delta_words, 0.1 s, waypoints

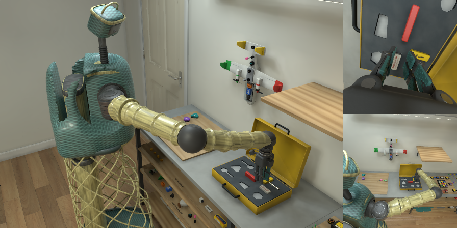R 453 1075 1331, 1 100 -1, 86 0 52, 29. Base. Camera 1188, -1 46 89, 100 2 0

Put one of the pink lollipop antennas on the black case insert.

R left 28 up 9 away 65 tipaway 0 B500500500
